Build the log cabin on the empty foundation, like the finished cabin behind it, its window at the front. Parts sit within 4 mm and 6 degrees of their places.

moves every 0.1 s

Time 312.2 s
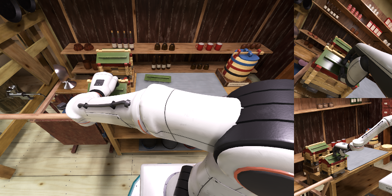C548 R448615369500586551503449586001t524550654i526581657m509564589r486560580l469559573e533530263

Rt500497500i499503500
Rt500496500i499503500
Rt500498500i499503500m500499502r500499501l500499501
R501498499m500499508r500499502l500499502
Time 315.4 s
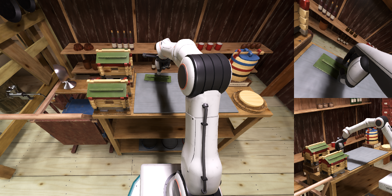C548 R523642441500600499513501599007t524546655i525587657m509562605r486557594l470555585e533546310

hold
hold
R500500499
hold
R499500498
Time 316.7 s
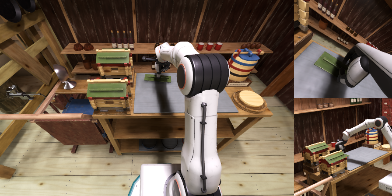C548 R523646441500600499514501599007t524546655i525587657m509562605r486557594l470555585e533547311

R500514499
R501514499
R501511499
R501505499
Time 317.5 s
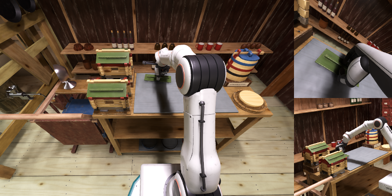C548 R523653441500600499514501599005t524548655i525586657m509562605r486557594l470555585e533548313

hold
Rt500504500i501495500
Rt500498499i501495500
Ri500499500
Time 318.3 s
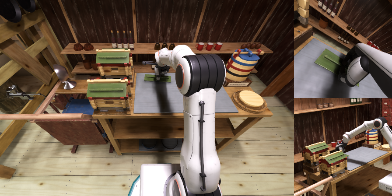C548 R523654441500600499514501599000t525552654i526580656m509561601r486557590l470556581e533548313

Ri501493497m500500495r500500496l501501496
Rm500500496r500500496
Rt501507498m500500496r500501496l500501497
Rm500500496r499501496l500501497
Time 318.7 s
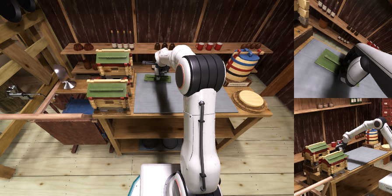C548 R523654441500600499514501599000t525552654i526580656m509562595r487557585l470557577e533548313

Rm500500496r499501496l500501497
Rm500500496r499501496l500501497
hold
R501499499m500501497r500502498l500501498
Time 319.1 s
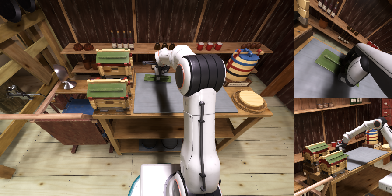C548 R523654441500600499514501599000t525552654i526580656m509562591r486558581l469559573e533548313

hold
R501498499m500502498r500502499
hold
hold
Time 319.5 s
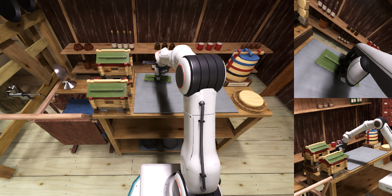C548 R523653441500600499514501599000t525552654i526580656m509564589r486560580l469559572e533548313

R501488499
R501475499
R501462497
R499455493
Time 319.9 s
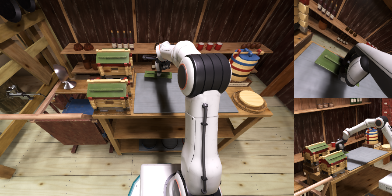C548 R523642440500600500514500599000t525552654i526580656m509564588r486560580l469559572e533546310

R497450486499500500500
R495449479498500500500
R492453471496499500500
R490461466494498500500
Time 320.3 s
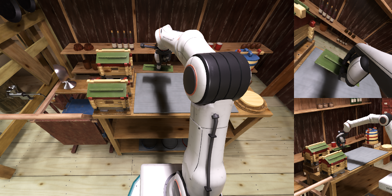C548 R520622431500600497513503599000t525552654i526580656m509564588r486560580l469559572e534540299

R487466461492498500500
R484471457491498501500
R481476456490498501500
R477480455489498501500
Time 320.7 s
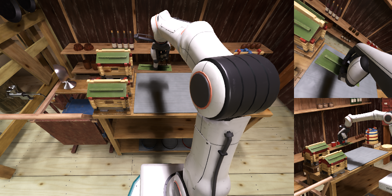C548 R513610412499599485511515598000t525552654i526580656m509564588r486560580l469559572e533535288

R472485458488498501500
R467488460488498501500
R461491465489497500500
R456493471489497500500
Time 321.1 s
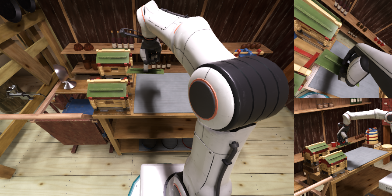C548 R497605396499596471507529595000t525552654i526580656m509564588r486560580l469559572e532533283

R452495479488498500500
R448496486488498501500
R446497493489498501500
R446497497490498501500
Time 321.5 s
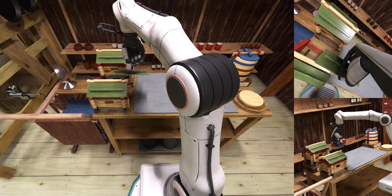C548 R475602390500590457505543590000t525552654i526580656m509564588r486560580l469559572e524537292

R445499501492498501500
R446503503494498501500
R453509504496499501500
R459515504497500501500
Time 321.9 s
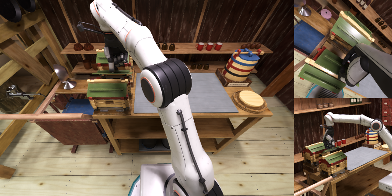C548 R455604391501587450503550587000t525552654i526580656m509564588r486560580l469559572e511548306

R474519503
R488519501
R497510500
hold
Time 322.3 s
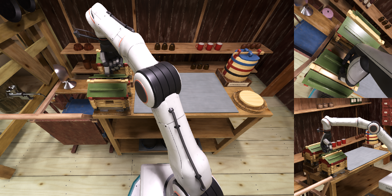C548 R447611392500586449503551586000t525552654i526580656m509564588r486560580l469559572e506553310

R501499499
hold
hold
R501500499503500501500
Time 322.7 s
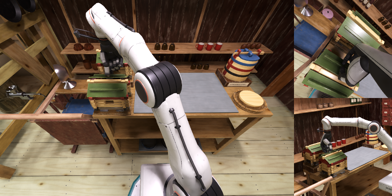C548 R447611392500586450503550586000t525552654i526580656m509564588r486560580l469559572e507552309

R501502499504499501500
R501504499
R501507500501500500500
R502507500
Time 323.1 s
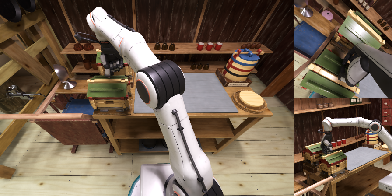C548 R447614392500588452502548588000t525552654i526580656m509564588r486560580l469559572e508550307

R502505499
hold
R501500499
R501499499501500500500
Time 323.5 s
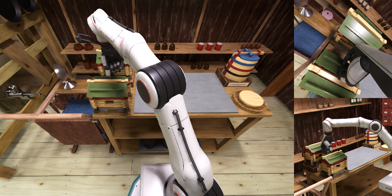C548 R448615393500588452502548588000t525552654i526580656m509564588r486560580l469559572e508550307

R501499499
hold
Rt500505498i501495498
Rt500502499i500498499
Rt500499500i500501500
Rt500499500i500501500
Rt500498500i500502500
Rt500498500i499502500
Rt500496500i499504500
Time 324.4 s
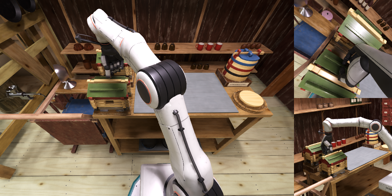C548 R448615393500588453502547588002t524550654i526583656m509564588r486560580l469559572e508550307

Ri500504500
Ri500504500
R501497500t500498500m500500501r500500501l500500501
R501489504t500491502i499507500m500499507r500497504l500499502
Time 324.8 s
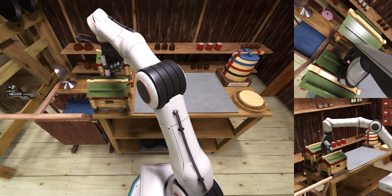C548 R448614393500588453502547588009t524546654i525587656m509564589r486560580l469559573e508550307

R504480508t499487501i498511500m500499508r500498508l501497507
R517475507501500500500t498484506i497515505m500500508r500499506l501498504
R532474502503500500500t497487510i498510509m499500508r500499504l501498507
R541476498508500500500t497493508i499506508m499499507r500500503l501499506
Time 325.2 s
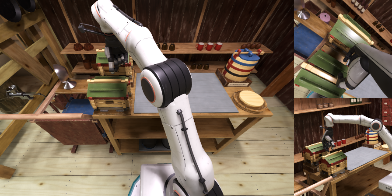C548 R457604396500590456502544590034t522527663i522603663m509563601r486557588l469556580e511548306

R546481497512500500500t497498504i499504506m500499506r500500503
R548484496515500500500t498500501r500500503
R552483496517500500500i499502501r500500503l500500501
R553482496517500500500t501499501m500500501r500500503l500500501
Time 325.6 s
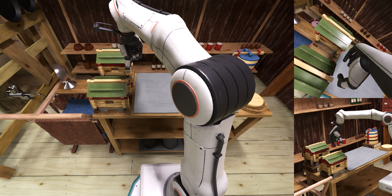C548 R478598396499598478502522597036t519527665i521607667m509562605r486557592l470556584e525535287

R553483496518500499500t502499501
R550485496515500499500
R547487497511501499500
R539493499506501499500
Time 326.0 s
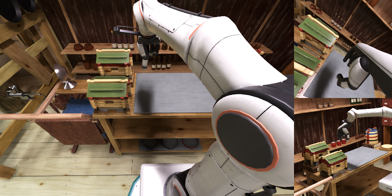C548 R499592396500600498502502600037t521526666i521607667m509562605r486558593l470556585e536530267

R527500499503500499500
R514503499
R505502499
hold
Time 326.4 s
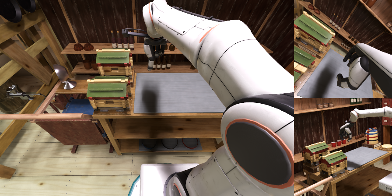C548 R504593395500600499502501600037t521526666i521607667m509562606r486558593l470556585e537530264

R500499500
hold
hold
hold
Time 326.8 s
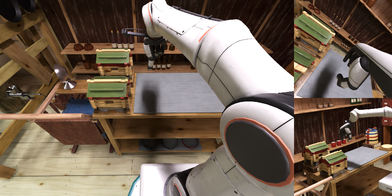C548 R504593396500600499502501600037t521526666i521607667m509562606r486558593l470556585e537530264

hold
hold
hold
hold
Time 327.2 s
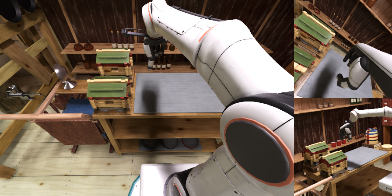C548 R504593396500600499502501600037t521526666i521607667m509562606r486558593l470556585e537530264

done
